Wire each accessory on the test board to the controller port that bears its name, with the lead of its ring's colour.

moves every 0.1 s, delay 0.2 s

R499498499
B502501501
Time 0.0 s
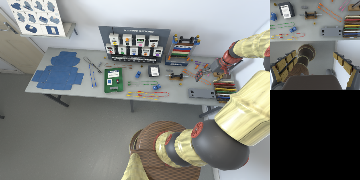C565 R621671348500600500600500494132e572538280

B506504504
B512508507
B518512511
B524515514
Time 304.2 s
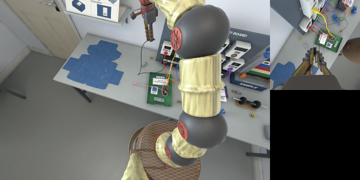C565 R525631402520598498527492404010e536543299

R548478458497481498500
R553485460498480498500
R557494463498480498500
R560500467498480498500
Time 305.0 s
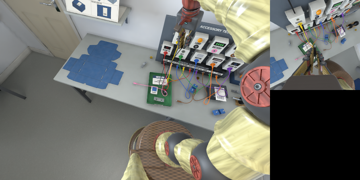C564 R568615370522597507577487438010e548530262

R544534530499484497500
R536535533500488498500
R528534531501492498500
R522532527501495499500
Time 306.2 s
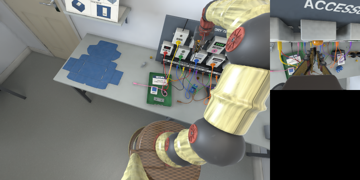C565 R604648393522597512594482471010e560542291

R500499503
R501498507500501500500
R502498508
R502497506
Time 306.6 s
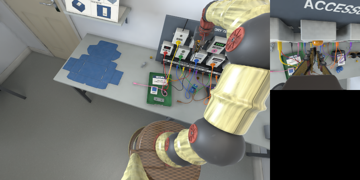C565 R604648394522597513594482471010e561542292

R502498503
R501497503501500500500
hold
hold
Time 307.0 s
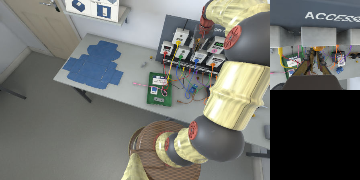C565 R605648397522597512594482470010e561543294

hold
hold
R502497504
R503497506502499499500
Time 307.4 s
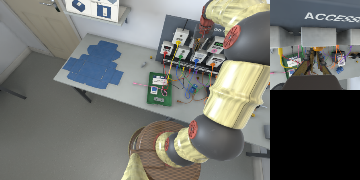C565 R605648398522597512594482470010e562543295

R503496507
R503496507
R502496507
R502496507503500500500
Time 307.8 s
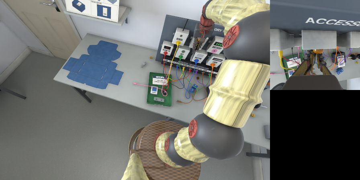C565 R605648399523597512594482470010e562544296

hold
R502496506
R501497502502500499500
R500498498501500499500
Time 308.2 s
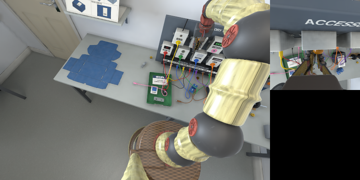C564 R605648400522597512594483470010e563544298

R500498497
hold
hold
R500498497500500500512
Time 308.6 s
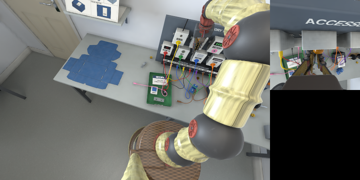C565 R605648399523597512594482470010e562544296

hold
hold
hold
hold
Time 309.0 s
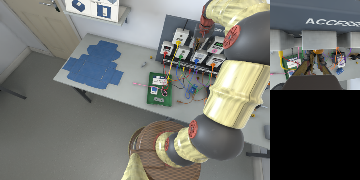C565 R605648398523597513594482470012e562543295

hold
R498495496
R494488489
R488481479500499500500
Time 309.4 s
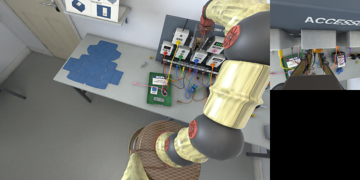C565 R605648398523597513594482470022e562543295

R481478469500497501500
R472486460500492501500
R464501455501486502500
R459514453500481502500
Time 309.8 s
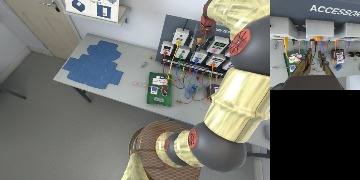C565 R599641389522597514595483473022e558539286

R456518453500480503500
R453517458499479503500
R448517464499478503500
R443516475499476503500
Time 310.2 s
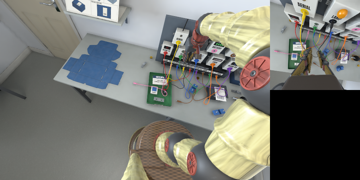C565 R582647370515597520599485498022e552534267

R438515486499476504500
R436513499499477504500
R435512508498478503500
R436512515498478503500
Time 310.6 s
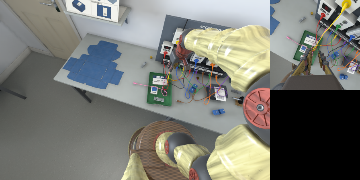C564 R557654362505597522594488531022e548533257

R437515517498478504500
R441522517499477504500
R444530515499477504500
R449538511499477503500
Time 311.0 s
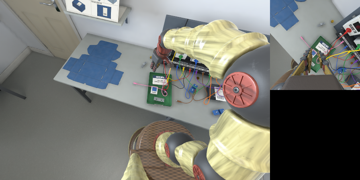C565 R531660368496598519580492559022e545534266

R455545509499477503500
R462552505498477503500
R468556503498478503500
R473555501499480503500
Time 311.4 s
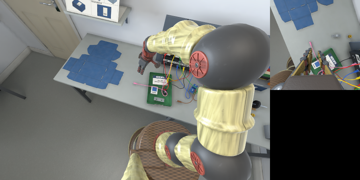C565 R511677373488598514557496582022e539541282

R478550500499483502500
R483540500500486502500
R488530500500490502500
R492518500500494501500
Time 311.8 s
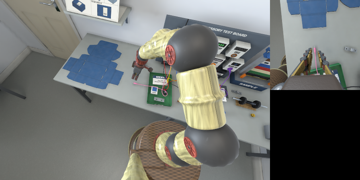C565 R500699373483598506533500594022e533552298

hold
R500500500
hold
hold
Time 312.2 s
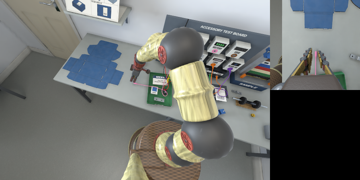C565 R497706373482598504526500597022e530558304

hold
hold
R501498500
hold
hold
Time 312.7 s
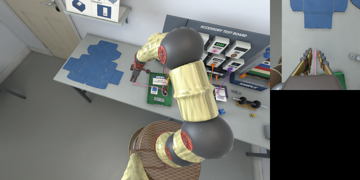C565 R498706373482598505526500597022e530558304

hold
R505504498501501500500
R509511497501502500500
R514518496500504500500
R515522497500505500500
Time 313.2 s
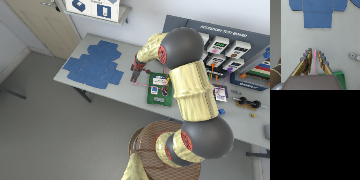C565 R498707373482598505527500596022e530559304

R512523498500504500500
R508521498
R504517498
R502513498
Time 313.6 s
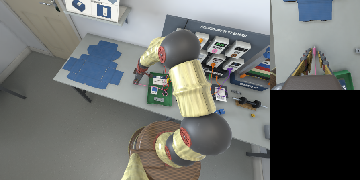C565 R503717372482598506532500595022e531563308

R500506499
R500502499
hold
hold
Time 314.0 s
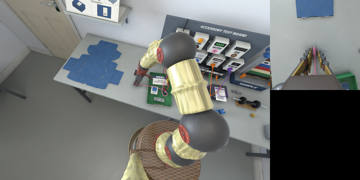C565 R504722372482598506532500595022e531567311

R501502499501501501478
hold
hold
hold
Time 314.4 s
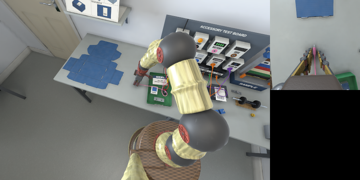C565 R504722373482598506533500594022e531567312

hold
hold
hold
hold
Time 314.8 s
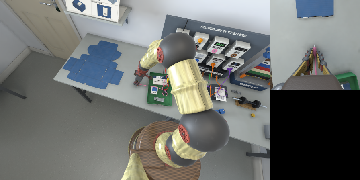C565 R504722372482598506533501594011e531567312

hold
hold
R501490500
R502477499501500500500
R504459496500502500500
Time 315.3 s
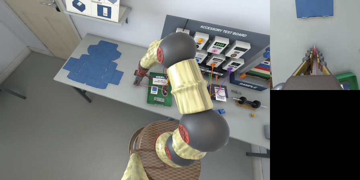C565 R504722372482598506534501594011e531567312

R508447492500506500500
R514438489500510500500
R520436486499514500500
R525435484499517500500
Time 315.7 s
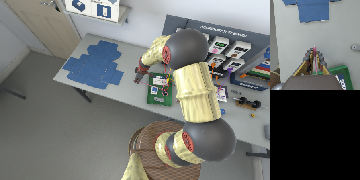C565 R506708370482598508537499593011e534557302

R528437482499518499500
R532440480499518499500
R537443478498518500500
R542447476498518500500
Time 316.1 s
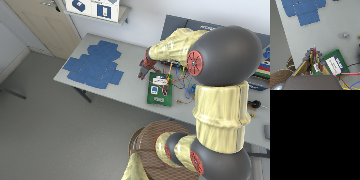C565 R514682365484598513557499582011e540542282

R545450475499517499500
R548453475499517499500
R551456476499518499500
R554459477499518499500
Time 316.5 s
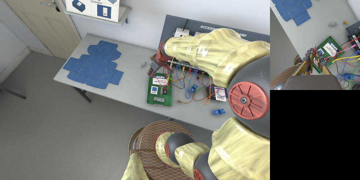C565 R530661356487598516575500566011e546533259

R557462479498518499500
R560465481498518499500
R563468484499519499500
R565472488499519499500
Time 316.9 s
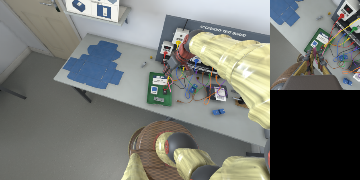C564 R552644347490598518589500545011e547530241

R567475492499518499500
R568480501499519499500
R568484510499520499500
R566490521499520499500
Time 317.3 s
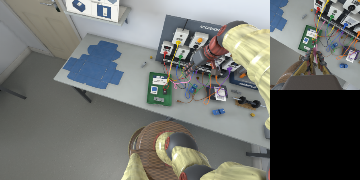C564 R578632342495598520598501521011e544530238

R564495530499519498500
R559499538500518498500
R554502543500518499500
R547508543501516499500
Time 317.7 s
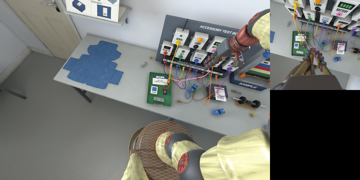C564 R604628349500598519600501493011e551529252

R541514542501513499500
R532520538501509499500
R524523534501506499500
R516526529501504499500
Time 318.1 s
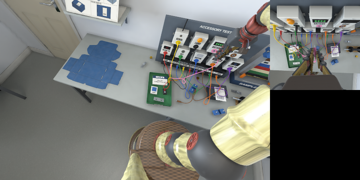C565 R624632366504598518596501472011e564533271

R511527525
R507525520501501499500
R505520515
R502510508
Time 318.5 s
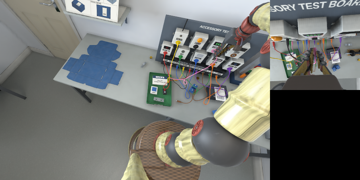C565 R631641378505598518594501466011e573539284

hold
hold
hold
hold
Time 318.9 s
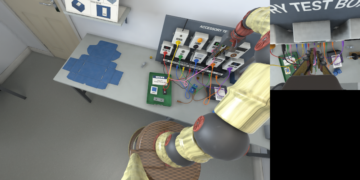C565 R633649383506598518594501465011e575542288

hold
hold
R498498499
hold
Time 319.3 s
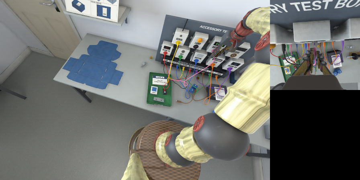C565 R634649383506598518594501465011e575542289

hold
hold
R500498503
R501497507
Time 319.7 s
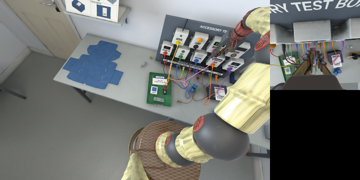C565 R633649383506598518594501465011e575542289

R502497507
R501498505
R500497504
R500497504
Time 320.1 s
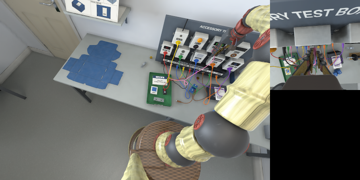C565 R634648386506598518594501465011e576543290

R500497503500500499500
hold
Re501507503
hold
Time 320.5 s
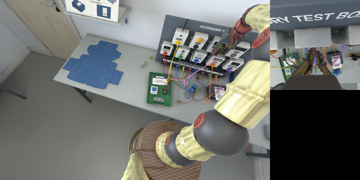C565 R635648387506598517594500465011e577544292

hold
R501497504
R502497506502500499500
R502497507
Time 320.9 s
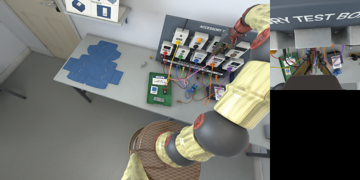C565 R635648388506598517594500465011e577545293

R502497507
R503496509
R503496509503500499500
hold
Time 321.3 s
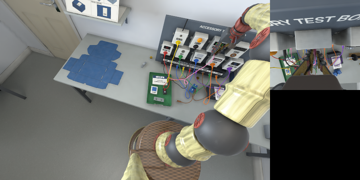C564 R635648389506598517594500465011e578545295

hold
R502498504
R501498501502500499500
R500498501
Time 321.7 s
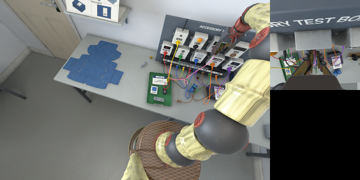C564 R635648390506598516594500465011e578546296

R500498501
hold
hold
R500499500503500499500
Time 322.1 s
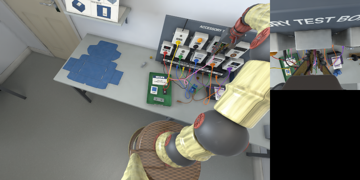C565 R635648389506598517594500465011e577545293

R500499500505500498500
R501498502505500498500
R502497505503500498500
R503496508
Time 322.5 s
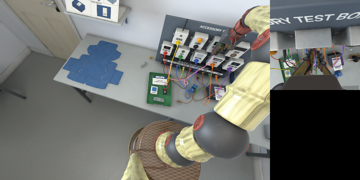C565 R635649388507598520594500465011e577544292

R504496510503500499500
R504496510
hold
R501497502502500499500
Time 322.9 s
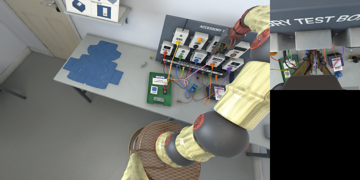C564 R635649390507597521594501465011e577545293

R500498498501500499500
R499498497
R499498497
R499498497
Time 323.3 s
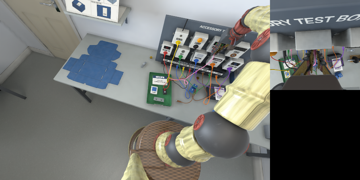C565 R635649389508597522594500465011e577545292

hold
R499498497500500500511
hold
hold
hold
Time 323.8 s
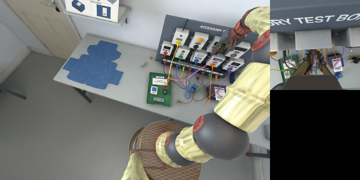C565 R635649388508597522594501466011e576544290

hold
hold
hold
hold
